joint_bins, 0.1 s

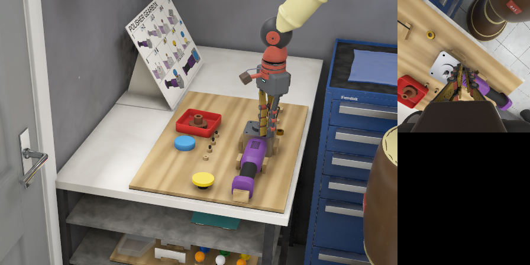R joints 7 2 34 108 0 36 138, 479 -51 96, -1 0 -100, -58 81 0, 7. Torso joints 258. Base. Camera 385 1549 943, 15 -87 -48, -98 -19 2

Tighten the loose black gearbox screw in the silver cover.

128 128 128 128 128 128 128 0 128 128 128 128
